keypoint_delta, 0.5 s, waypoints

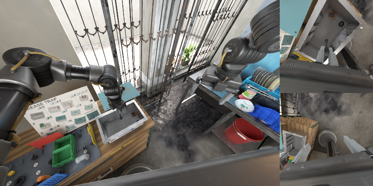R 301 336 279, 0 100 0, 89 0 -45, 110. L -136 551 336, 0 100 0, 81 0 -59, 14. Base. Camera 796, 0 74 67, 100 0 0

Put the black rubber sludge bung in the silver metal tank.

R500500500 L609550525490500496512500505 B500500500
